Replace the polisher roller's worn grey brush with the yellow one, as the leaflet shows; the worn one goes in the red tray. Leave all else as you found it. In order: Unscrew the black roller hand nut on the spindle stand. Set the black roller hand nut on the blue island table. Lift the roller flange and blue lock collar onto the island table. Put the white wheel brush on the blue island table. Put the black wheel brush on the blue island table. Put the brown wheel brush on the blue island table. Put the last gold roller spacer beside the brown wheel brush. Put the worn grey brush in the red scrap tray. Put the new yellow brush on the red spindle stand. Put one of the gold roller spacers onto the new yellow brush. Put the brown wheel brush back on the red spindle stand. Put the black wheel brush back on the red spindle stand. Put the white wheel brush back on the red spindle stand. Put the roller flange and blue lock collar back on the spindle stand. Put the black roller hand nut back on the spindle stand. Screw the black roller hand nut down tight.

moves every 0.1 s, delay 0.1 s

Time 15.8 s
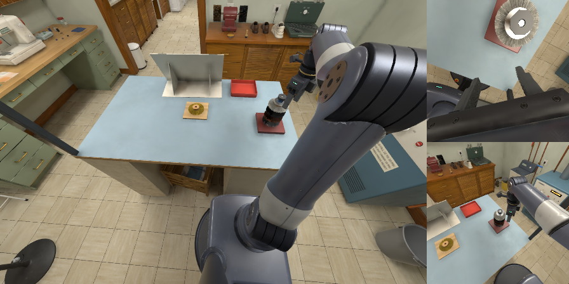C557 R580601372500600499583501555066e551532294 E504556

R505492549500515500500
R504493542500513500500
R504494533501510499500
R502496518501505499500
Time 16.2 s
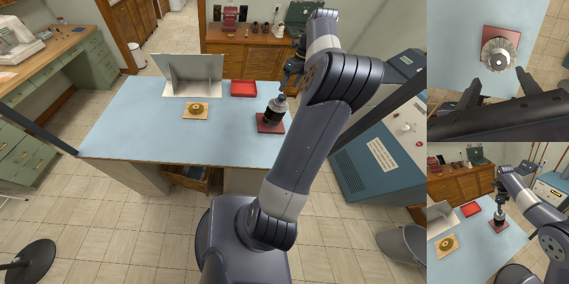C557 R582598391500600499593500538066e555543311 E504556

hold
hold
hold
hold
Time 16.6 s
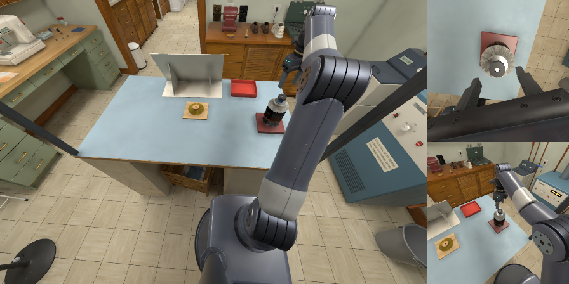C557 R582598393500600500593500537066e555544313 E504556

hold
hold
R501498498
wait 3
R498509497500503500488
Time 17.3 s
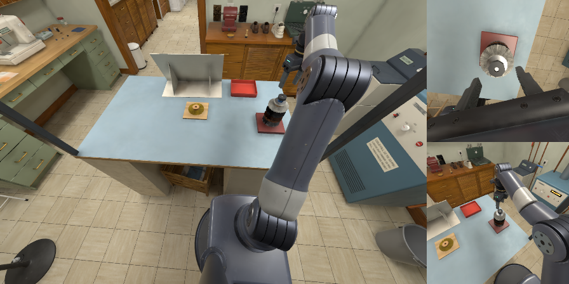C557 R582598392500600500593500537066e555544312 E504556

R497519495500505500487
R498525495
R500527495
R501526495
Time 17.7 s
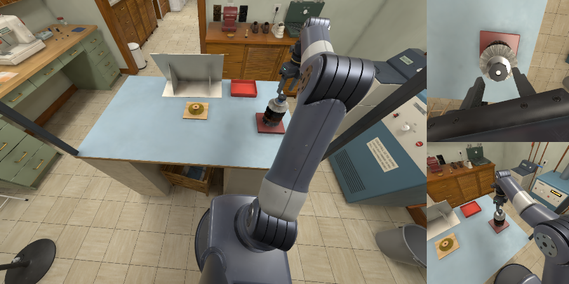C557 R581607391500600500594500533053e555543311 E504556

R502521496
R501511498
R500503499
hold
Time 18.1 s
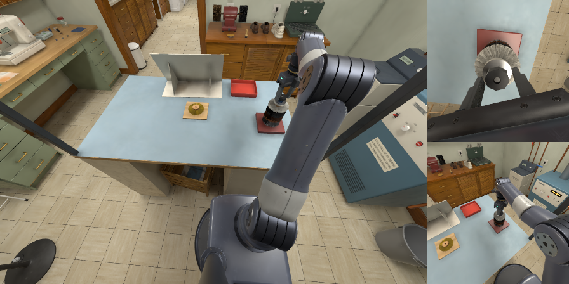C557 R582614390500600500594500533053e555543311 E504556

R500499499500500500478
hold
hold
hold
hold
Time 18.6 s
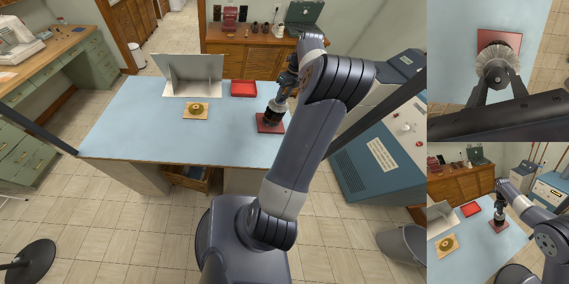C557 R581614390500600499594500533038e555543311 E504556

hold
hold
R501499499501500500490
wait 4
R501499499501478500500
R501499499501455500500
R501499499501446501500
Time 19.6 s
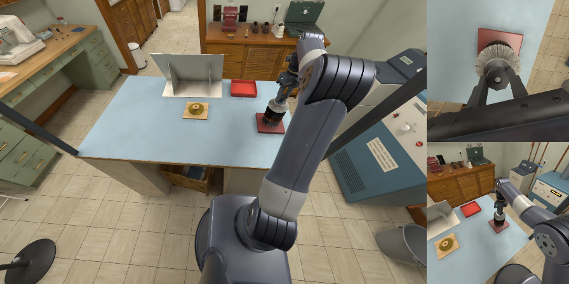C557 R581614390500600500589500545038e555543311 E504556

R501499499501445501500
R500499499501446501500
R500499499501446501500
R500499499501445501500
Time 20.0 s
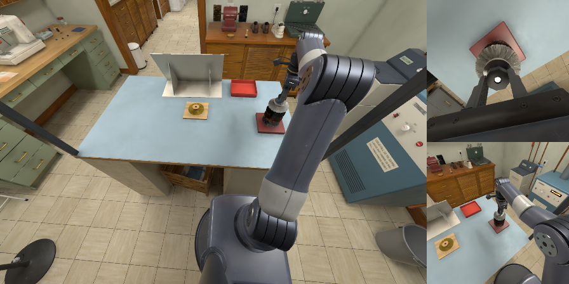C557 R582614390501600499528500596038e555543311 E504556

R500499498501446501500
R500499498501446501500
R500499498500446502500
R500499498500446502500
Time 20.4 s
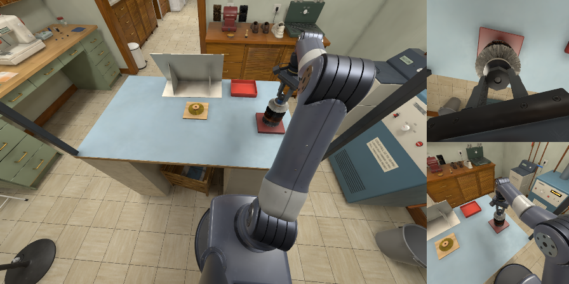C557 R581614390501600500440501580038e555543311 E504556

R501499498500446501500
R501499498500446501500
R501499498500446501500
R501499498500447501500
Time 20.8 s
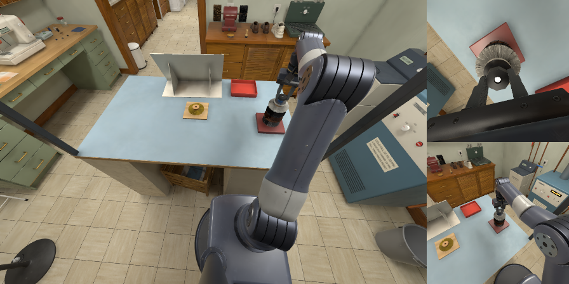C557 R581614390501600500402501520038e555543311 E504556

R501499498500446501500
R501499498500446501500
R501499498500447501500
R501499498500447501500
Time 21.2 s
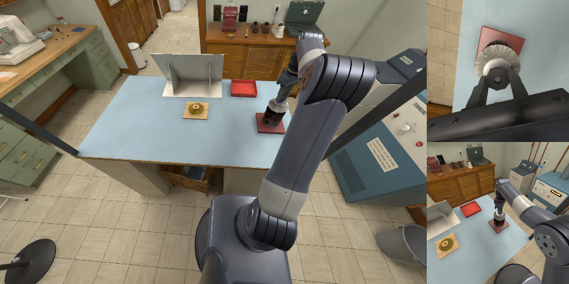C557 R581614390501600500419501442038e555542311 E504556

R501499498500446501500
R501499498499446501500
R501499498499446501500
R501499498499447501500
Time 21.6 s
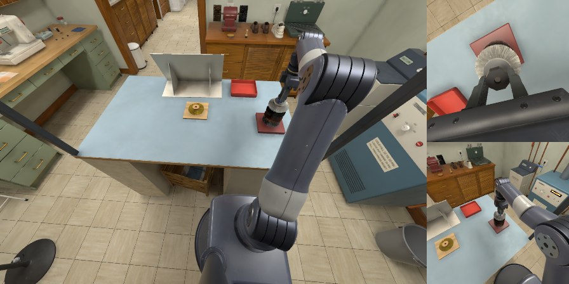C557 R581614390501600501487501401038e555542311 E504556

R501499498499446501500
R501499498500446501500
R501499499500450501500
R501499499500470500500
